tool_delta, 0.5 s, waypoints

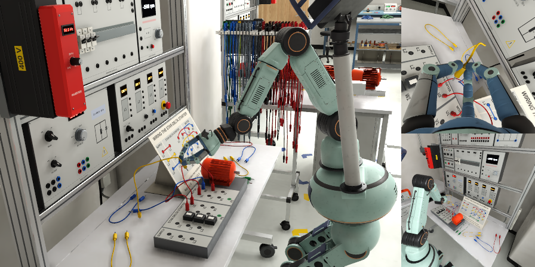R -84 622 1358, -86 45 -25, -35 -14 93, 4, tips 0 -20 145, 5 0 146, -5 3 147. Base. Camera 881, -1 36 93, 100 3 0

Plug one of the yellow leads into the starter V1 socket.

R392461488489534496511t500516492i477490483m523487482 B500500500
